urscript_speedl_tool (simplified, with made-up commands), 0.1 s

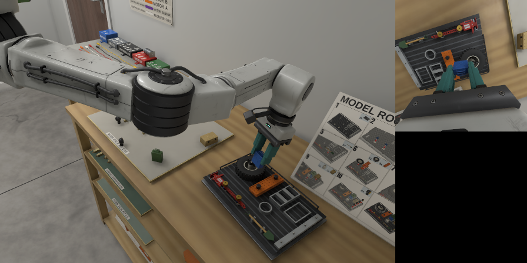R 196 516 581, -18 98 -1, -46 -8 88, 34. Base. Camera 649, 2 60 80, 100 -3 0

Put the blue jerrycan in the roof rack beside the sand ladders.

speedl(in_tool([-0.029, -0.230, -0.001, -0.02, 0.07, -0.21]), a=5)
rq_move(178)
set_base([0.000, 0.000, 0.00])
